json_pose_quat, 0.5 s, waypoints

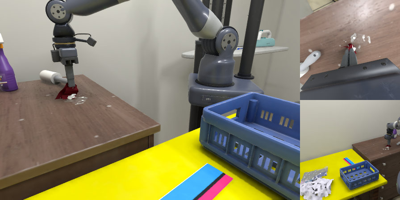R 322 -518 853, 0 0 -100, 74 67 0, 2. Camera 889 -132 1027, -92 -17 -35, -18 98 0
{"arm": {"position": [0.322, -0.518, 0.853], "rotation": [0.000, 0.403, 0.915, 0.000], "gripper": 0.002}}

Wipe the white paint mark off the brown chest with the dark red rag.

{"arm": {"position": [0.322, -0.518, 0.821], "rotation": [0.002, 0.403, 0.915, 0.004], "gripper": 0.000}}
